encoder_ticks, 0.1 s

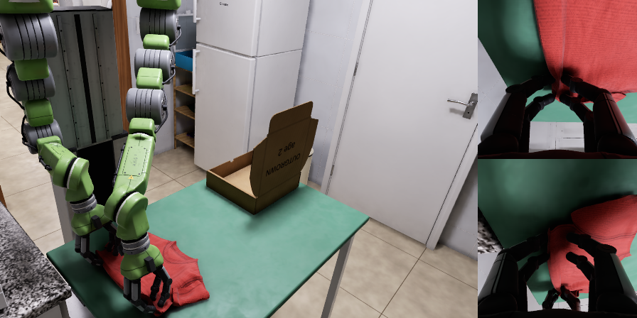R joints 9 -33 21 114 153 108 47, 356 -208 29, 24 10 -97, 0 99 10, 28, tips 18 -22 146, 18 22 146, -18 22 146, -18 -22 146. L joints -44 56 -1 18 5 -70 -20, 572 -206 25, 31 0 -95, 0 100 0, 9, tips 18 13 146, 18 -12 146, -18 -13 146, -18 13 146. Torso joints 831. Base. Camera 1079 -525 747, -57 67 -48, 73 68 7
2152,1677,2283,3347,3791,3281,2588,28,18,-22,146,18,22,146,-18,22,146,-18,-22,146,1545,2681,2035,2249,2104,1250,1815,9,18,13,146,18,-12,146,-18,-13,146,-18,13,146,831,0,0,2048

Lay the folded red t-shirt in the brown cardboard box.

2158,1677,2284,3346,3792,3283,2582,28,18,-22,146,18,22,146,-18,23,146,-18,-23,146,1543,2698,2017,2244,2100,1256,1817,9,18,13,145,18,-13,147,-18,-14,146,-18,13,146,831,0,0,2048
